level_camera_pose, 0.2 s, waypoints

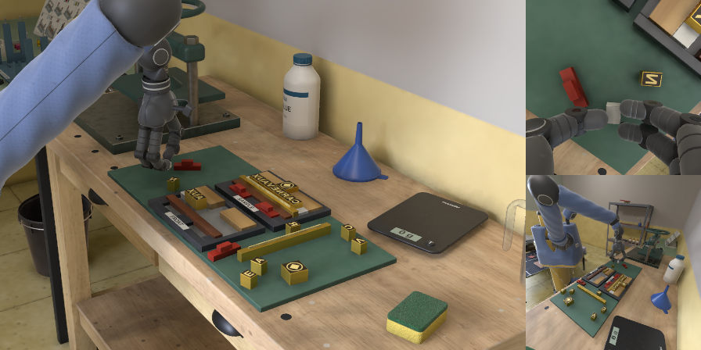R -218 698 1589, 3 100 8, -40 8 -91, 12, tips 0 -18 159, 15 16 160, -15 16 160. Base. Camera 1626, 0 42 91, 100 -1 0
R446674647503600508460508409012t500500500i500500500m500500500 B500500500

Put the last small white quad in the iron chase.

R448670642503600507466507406000t500506497i500495498m500495498
